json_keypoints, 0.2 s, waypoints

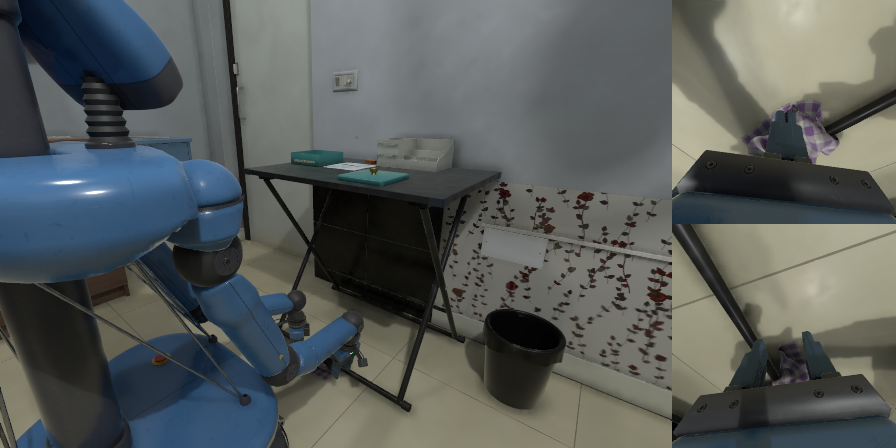R 539 -151 84, 3 21 -98, -99 11 0, 49. L 514 39 77, 0 0 -100, 72 70 0, 2. Base. Camera -178 -717 922, 73 60 -31, 64 -77 0
{"right": {"points": [536.4, -176.1, 201.1, 573.7, -154.6, 84.0, 505.2, -147.1, 83.8]}, "left": {"points": [513.2, 39.0, 197.2, 521.7, 46.4, 77.2, 505.7, 30.9, 77.2]}, "base": [0.0, 0.0, 0.000]}

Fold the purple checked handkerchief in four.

{"right": {"points": [539.0, -155.1, 207.8, 577.7, -137.3, 89.7, 504.0, -131.2, 89.6]}, "left": {"points": [518.1, 70.8, 211.9, 527.9, 76.7, 91.9, 507.5, 65.3, 91.9]}}
